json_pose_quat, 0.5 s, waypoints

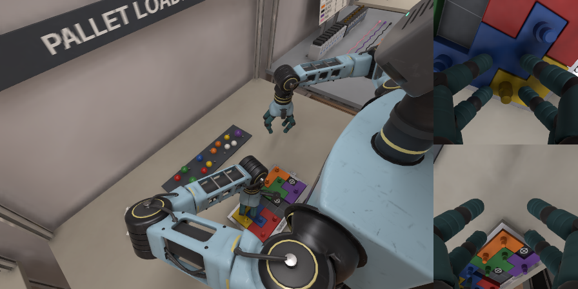R 374 -258 1010, 0 0 -100, -75 -67 0, 40, tips 19 -28 131, 19 28 131, -19 28 131, -19 -28 131. L 281 40 901, -2 3 -100, -45 89 4, 25, tips 19 21 131, 19 -20 131, -19 -22 131, -19 21 131. Base. Camera 92 326 1651, 49 -43 -76, -73 -68 -8
{"right": {"position": [0.374, -0.258, 1.010], "rotation": [0.001, -0.913, 0.409, 0.002], "gripper": 0.040, "thumb": [0.019, -0.028, 0.131], "index": [0.019, 0.028, 0.131], "middle": [-0.019, 0.028, 0.131], "ring": [-0.019, -0.028, 0.131]}, "left": {"position": [0.281, 0.040, 0.901], "rotation": [0.005, 0.234, -0.972, -0.019], "gripper": 0.025, "thumb": [0.019, 0.021, 0.131], "index": [0.019, -0.020, 0.131], "middle": [-0.019, -0.022, 0.131], "ring": [-0.019, 0.021, 0.131]}, "base": [0.000, 0.000, 0.000]}

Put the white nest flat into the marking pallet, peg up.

{"left": {"position": [0.320, 0.079, 0.955], "rotation": [0.003, 0.388, -0.922, -0.016], "thumb": [0.019, 0.020, 0.131], "middle": [-0.019, -0.020, 0.131]}}
